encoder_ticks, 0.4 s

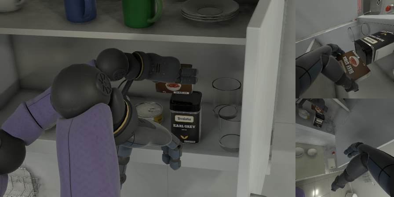R joints 159 -7 -101 39 -59 105 -133, 352 9 1775, 0 0 -100, 100 0 0, 83, tips 17 -11 104, 26 92 107, 7 92 107. L joints 131 28 -112 44 98 -46 -57, 686 364 1694, 70 58 -42, -64 77 0, 83, tips 18 10 104, 26 -94 105, 7 -94 105. Torso joints 619. Camera 24 -482 2232, 50 72 -49, 81 -59 -4
3855,1973,900,2491,1377,3247,534,83,17,-11,104,26,92,107,7,92,107,3543,2371,769,2546,3164,1522,1402,83,18,10,104,26,-94,105,7,-94,105,619

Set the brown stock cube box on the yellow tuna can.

3852,1972,899,2488,1376,3247,530,83,17,-11,104,26,92,107,7,92,107,3554,2531,797,2643,3268,1530,1219,74,15,5,105,26,-88,106,7,-92,105,619
